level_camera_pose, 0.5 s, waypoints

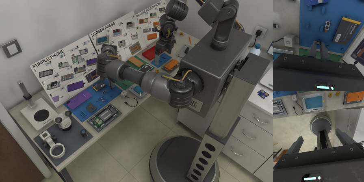R 150 814 963, 0 100 0, 62 0 78, 110. L -160 1108 1024, 0 100 0, -72 0 69, 14. Base. Camera 1967, 0 75 66, 100 0 0
R538703491500600500562500578110 L460777506500600500428500569014 B500500500

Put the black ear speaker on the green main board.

L447774459500600500428500570008
